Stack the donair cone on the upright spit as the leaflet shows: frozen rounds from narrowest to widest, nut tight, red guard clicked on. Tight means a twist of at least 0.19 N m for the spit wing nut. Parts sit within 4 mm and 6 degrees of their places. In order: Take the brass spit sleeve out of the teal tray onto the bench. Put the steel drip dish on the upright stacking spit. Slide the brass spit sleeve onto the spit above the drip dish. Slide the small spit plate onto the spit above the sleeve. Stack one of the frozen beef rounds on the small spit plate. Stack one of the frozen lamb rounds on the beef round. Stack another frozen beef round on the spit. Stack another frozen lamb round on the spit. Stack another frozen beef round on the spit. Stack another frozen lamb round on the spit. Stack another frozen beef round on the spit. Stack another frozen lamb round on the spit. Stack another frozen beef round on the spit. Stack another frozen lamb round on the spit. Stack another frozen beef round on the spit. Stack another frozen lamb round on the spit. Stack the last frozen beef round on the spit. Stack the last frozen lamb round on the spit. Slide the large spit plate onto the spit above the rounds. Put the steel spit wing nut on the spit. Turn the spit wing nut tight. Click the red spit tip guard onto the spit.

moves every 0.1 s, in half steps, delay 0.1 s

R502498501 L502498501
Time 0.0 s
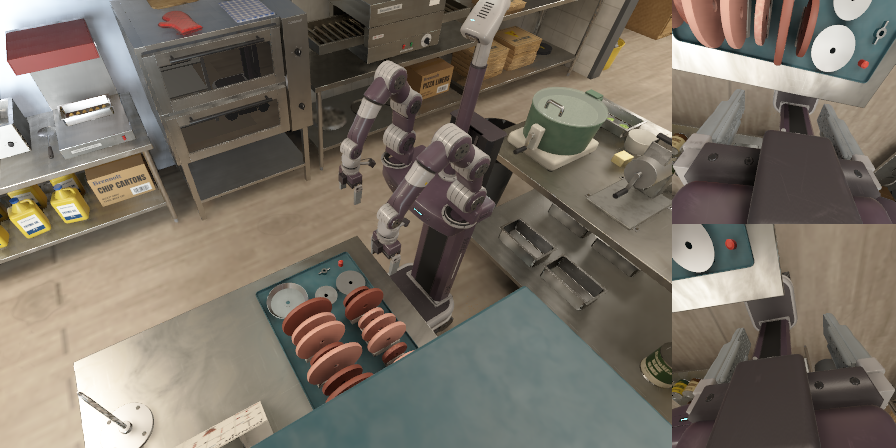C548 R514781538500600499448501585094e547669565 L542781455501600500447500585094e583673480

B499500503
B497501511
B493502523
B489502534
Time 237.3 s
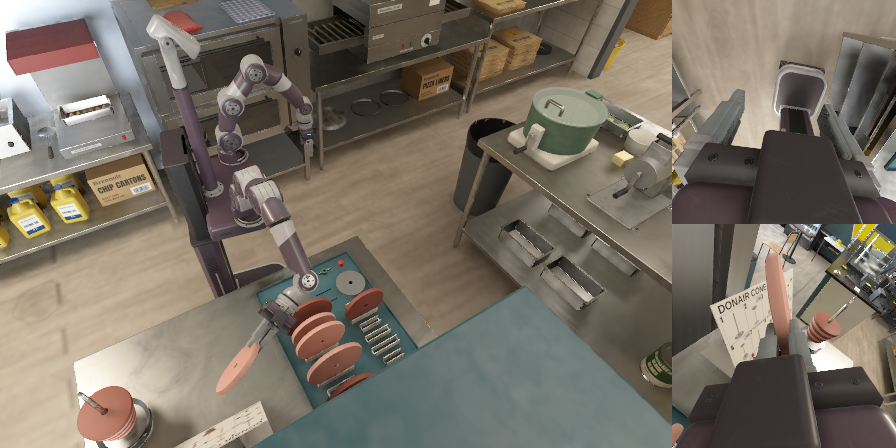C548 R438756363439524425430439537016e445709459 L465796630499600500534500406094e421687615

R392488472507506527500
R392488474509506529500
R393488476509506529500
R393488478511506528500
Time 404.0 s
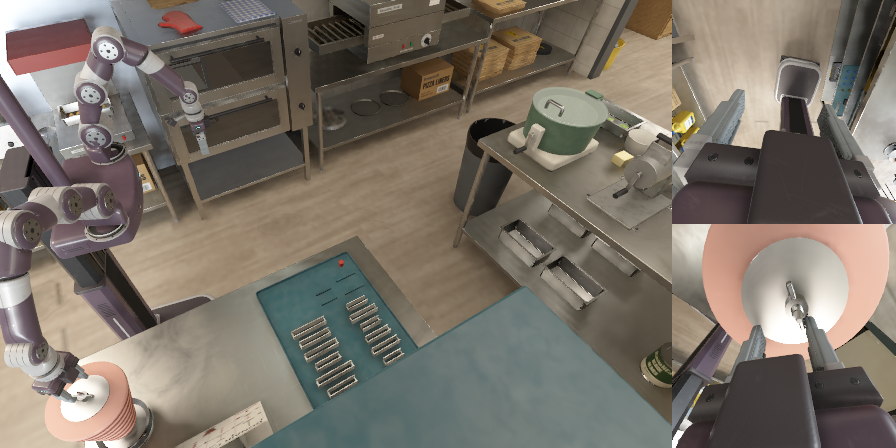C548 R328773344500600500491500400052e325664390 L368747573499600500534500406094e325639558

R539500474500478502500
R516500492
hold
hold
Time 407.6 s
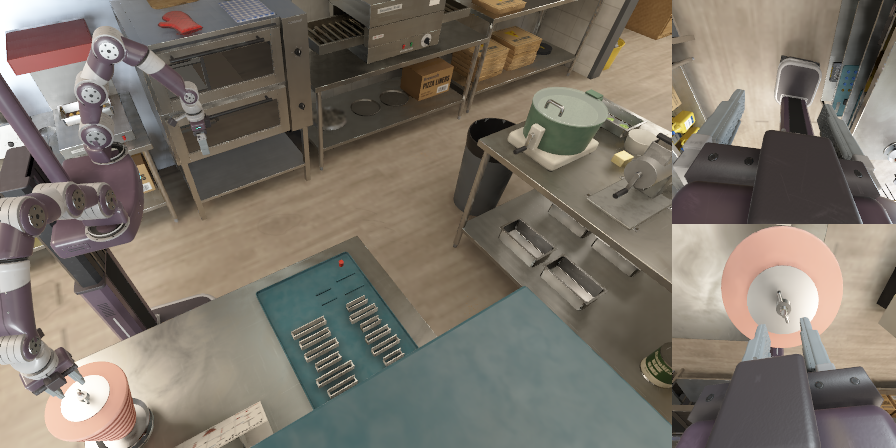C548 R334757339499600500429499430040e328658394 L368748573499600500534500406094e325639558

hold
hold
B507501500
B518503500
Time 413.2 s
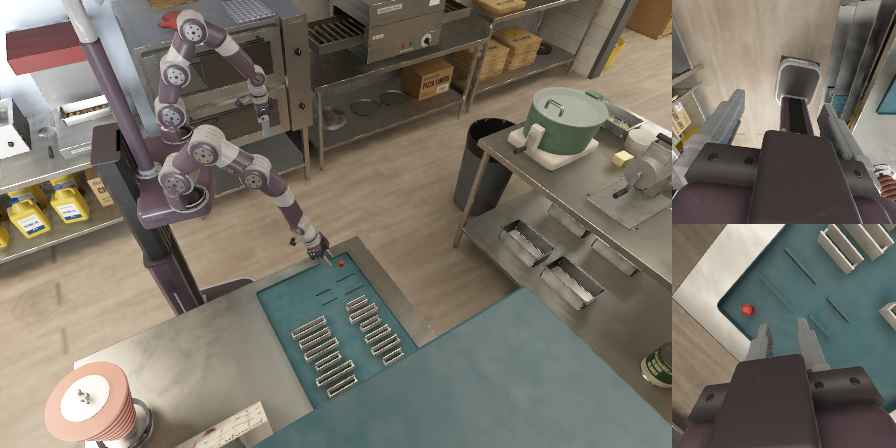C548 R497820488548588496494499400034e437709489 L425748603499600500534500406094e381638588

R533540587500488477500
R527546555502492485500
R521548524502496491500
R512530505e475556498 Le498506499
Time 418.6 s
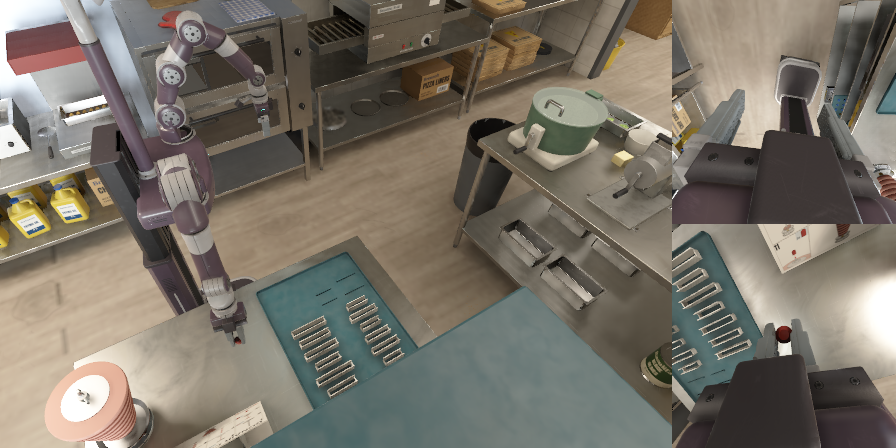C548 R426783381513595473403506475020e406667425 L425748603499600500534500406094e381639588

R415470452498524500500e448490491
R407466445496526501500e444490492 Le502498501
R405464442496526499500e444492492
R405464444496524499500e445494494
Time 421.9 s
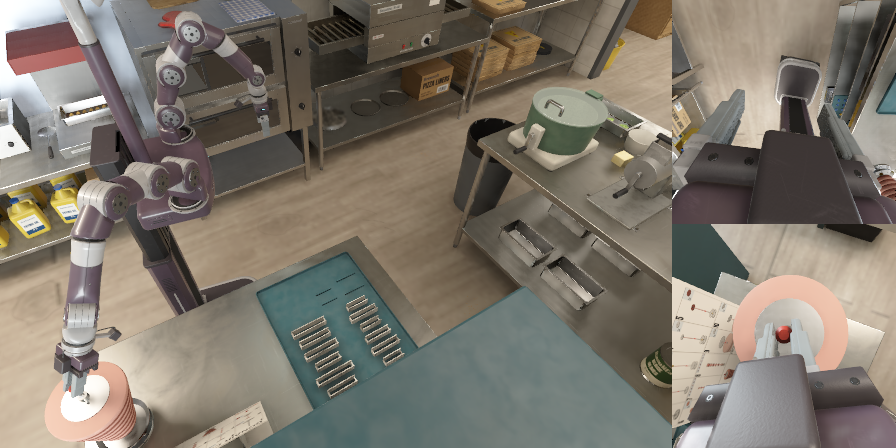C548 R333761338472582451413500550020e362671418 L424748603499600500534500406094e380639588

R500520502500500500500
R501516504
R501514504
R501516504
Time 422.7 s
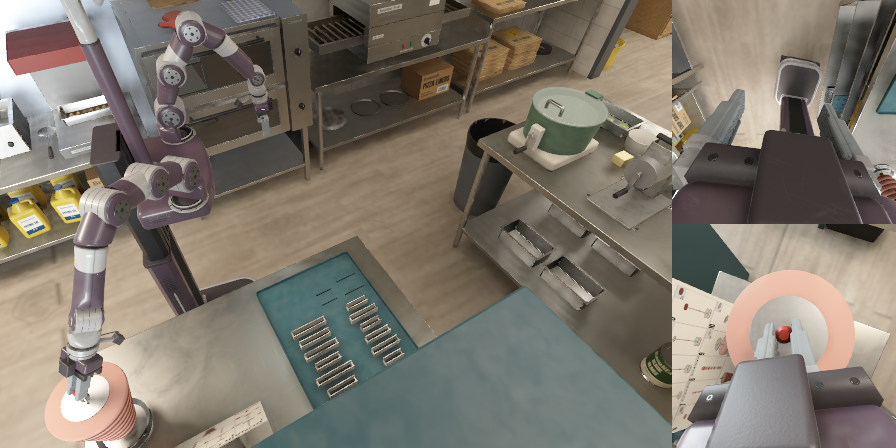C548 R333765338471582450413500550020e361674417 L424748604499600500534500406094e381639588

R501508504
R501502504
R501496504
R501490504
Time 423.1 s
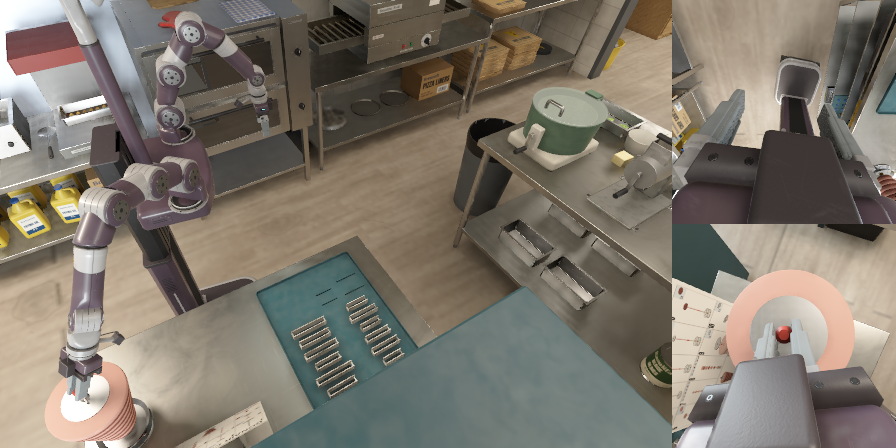C548 R333765338472582451413500550020e361673417 L424748603499600500534500406094e380639588

R501488504
hold
hold
R501492504
R501496504
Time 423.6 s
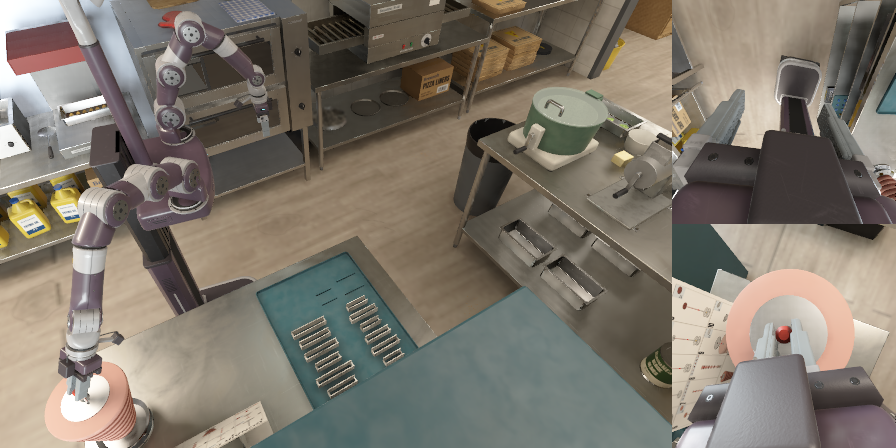C548 R333765338472583451413500550020e361673417 L424747603499600500534500406094e380639588

R501498504
R501498504500500500524
hold
hold
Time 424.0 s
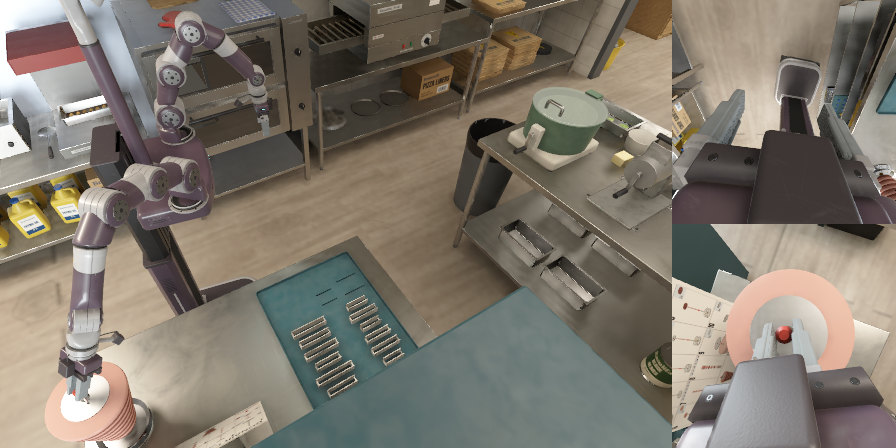C548 R333765338472582451413500550044e361673417 L424747603499600500534500406094e380639588

hold
R501496506
R505480513
R512460522500500500540
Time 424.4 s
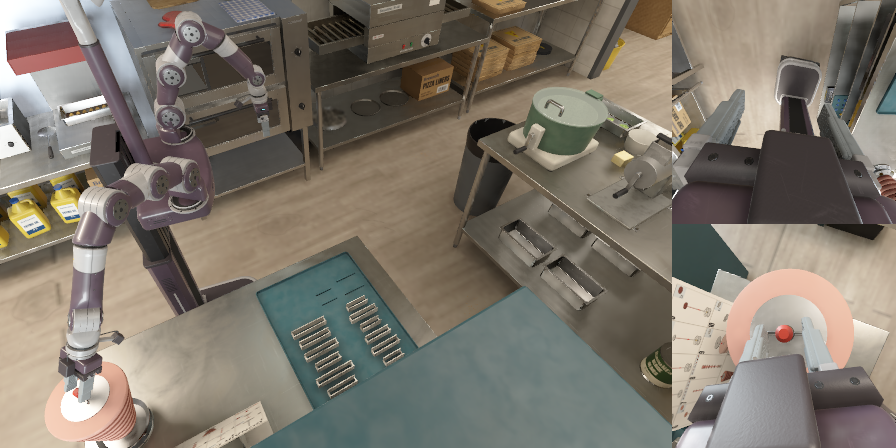C548 R333764339472582451413500550044e362671418 L424747603499600500534500406094e380639588

R516438531500500500540
R521426540500500500540
R525430556502500500512
R527442572
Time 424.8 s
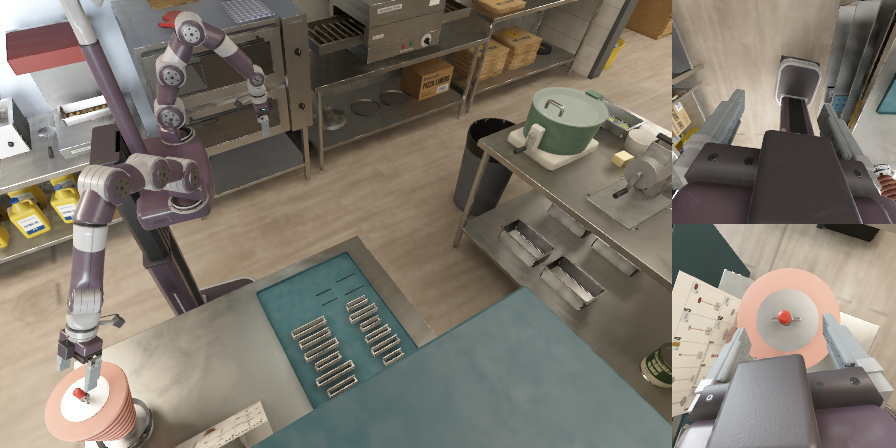C548 R337751345472582450413500550094e364662424 L424748603499600500534500406094e380639588

R528456584
R527466590
R526472592
R523474591
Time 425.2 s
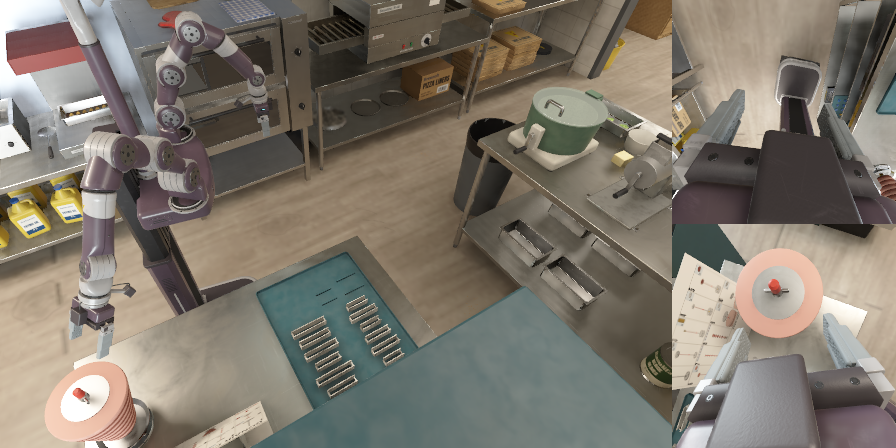C548 R343741365472582451413500550094e369646442 L424748603499600500534500406094e380639588

R520478577
R515486558
R508494533
hold
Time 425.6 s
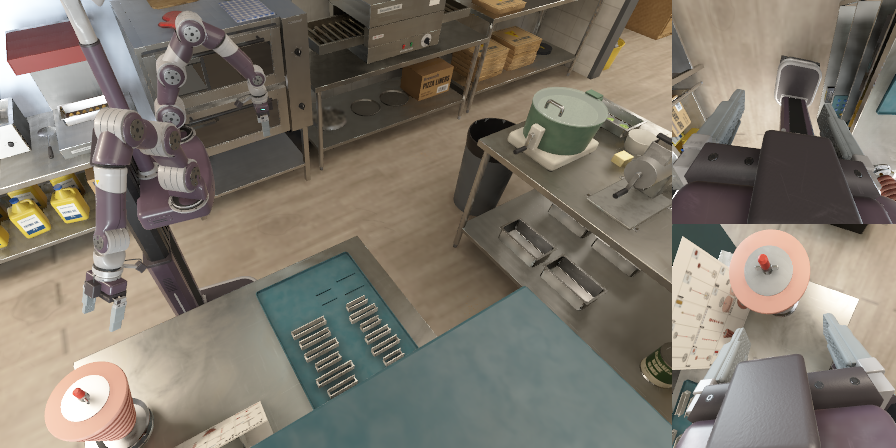C548 R346738378472582451413500550094e371641452 L424748603499600500534500406094e380639588

R500502502
hold
hold
hold
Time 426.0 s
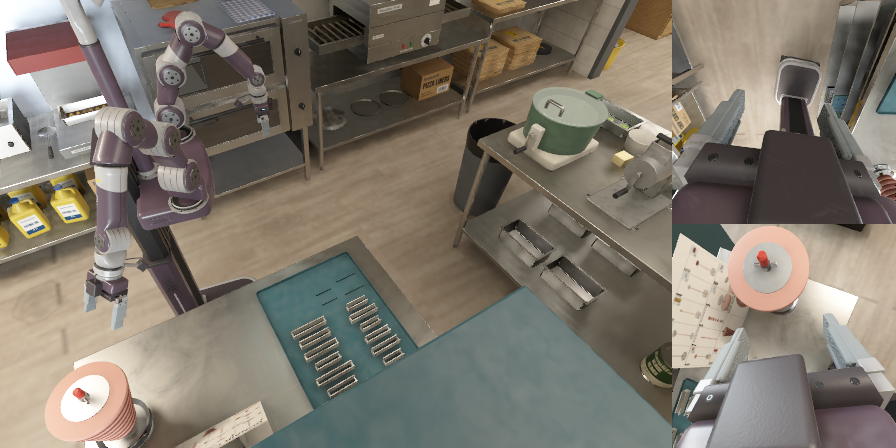C548 R346738377472583451413500550094e371640452 L424748603499600500534500406094e380639588

hold
hold
hold
hold
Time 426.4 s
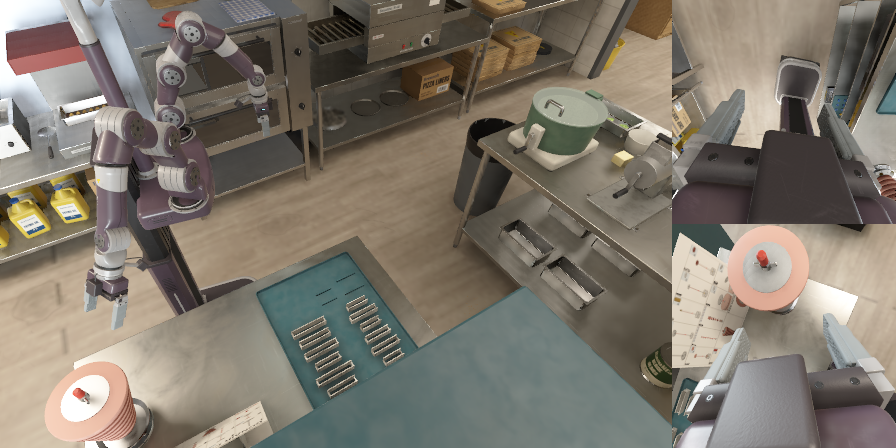C548 R347738378472583451413500550094e371640452 L424748603499600500534500406094e380639588

hold
hold
hold
hold
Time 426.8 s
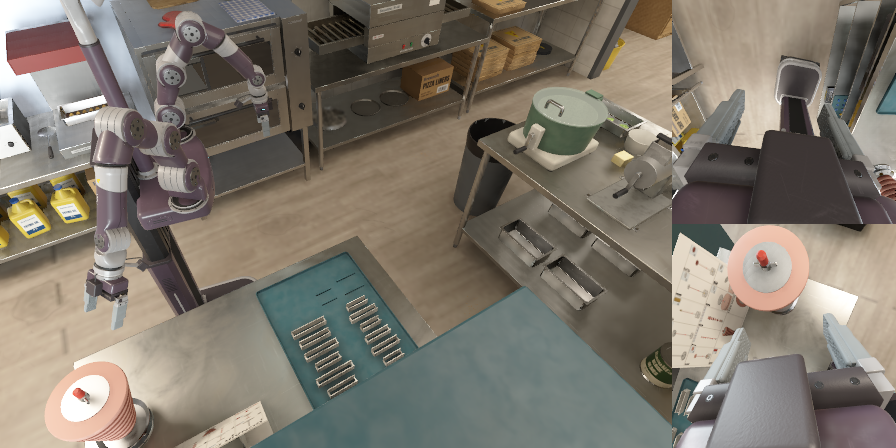C548 R347738378472583451413500550094e371640452 L424748603499600500534500406094e380639588

done
